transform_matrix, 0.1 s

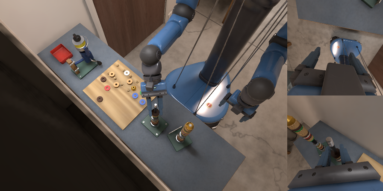R 587 17 200, 48 57 -66, 76 -65 0, 31. L 338 240 125, 0 0 -100, 0 -100 0, 94. Base. Camera 759 162 892, -25 -30 -92, -70 72 -5
right matrix: 0.428 0.764 0.482 0.587 0.508 -0.645 0.571 0.017 0.748 0.000 -0.664 0.200; gripper: 0.031
left matrix: 1.000 0.000 0.000 0.338 0.000 -1.000 0.000 0.240 0.000 0.000 -1.000 0.125; gripper: 0.094
base: 0.000 0.000 0.000

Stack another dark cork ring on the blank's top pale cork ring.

right matrix: 0.430 0.764 0.481 0.587 0.508 -0.645 0.571 0.017 0.747 -0.001 -0.665 0.200; gripper: 0.042
